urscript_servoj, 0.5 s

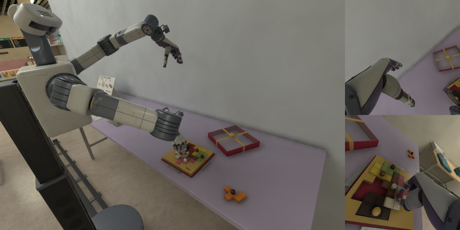R joints 58 44 -91 100 47 -106 154, 464 -294 46, 0 0 -100, -6 -100 0, 5, tips 16 32 124, 16 59 125, 6 45 63, -10 43 56, -22 41 51. L joints 113 -4 -87 64 -105 87 -112, 608 -121 483, 0 0 -100, -100 0 0, 96, tips 15 12 123, 21 -106 124, 4 -106 125, -13 -107 122, -28 -104 102. Torso joints 802. Base. Camera 16 -871 622, 53 73 -43, 77 -63 -11
servoj([1.0208, 0.7595, -1.5825, 1.7435, 0.8191, -1.8514, 2.6905]) # right
rq_move(241) # right
set_thumb([0.016, 0.032, 0.124]) # right
set_index([0.016, 0.059, 0.125]) # right
set_middle([0.006, 0.045, 0.063]) # right
set_ring([-0.010, 0.043, 0.056]) # right
set_little([-0.022, 0.041, 0.051]) # right
servoj([1.9661, -0.0661, -1.5230, 1.1230, -1.8240, 1.5212, -1.9512]) # left
rq_move(0) # left
set_thumb([0.015, 0.012, 0.123]) # left
set_index([0.021, -0.106, 0.124]) # left
set_middle([0.004, -0.106, 0.125]) # left
set_ring([-0.013, -0.107, 0.122]) # left
set_little([-0.028, -0.104, 0.102]) # left
set_torso([0.802])
set_base([0.000, 0.000, 0.0000])

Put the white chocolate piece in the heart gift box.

servoj([1.0094, 0.7527, -1.5857, 1.7277, 0.8090, -1.8375, 2.6908]) # right
rq_move(255) # right
set_thumb([0.017, 0.041, 0.121]) # right
set_index([0.017, 0.052, 0.122]) # right
set_ring([-0.010, 0.042, 0.056]) # right
set_little([-0.021, 0.041, 0.052]) # right
set_base([0.000, 0.000, -0.0002])
